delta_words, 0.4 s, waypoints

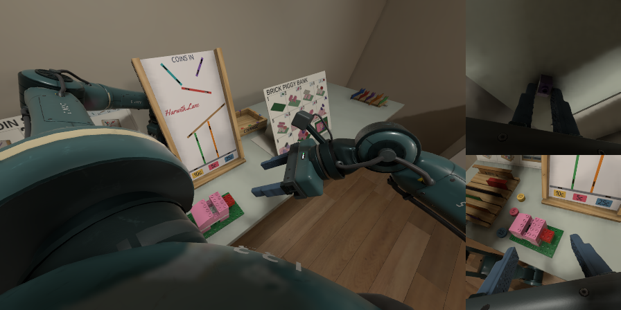R 69 282 226, -68 68 27, 37 0 93, 73. L -334 462 590, -18 98 6, -29 1 -96, 22. Base. Head 45 43. Camera 483, 0 68 73, 100 0 0

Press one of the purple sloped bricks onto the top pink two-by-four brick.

L right 0 tipaway 0 close 22 B500500500
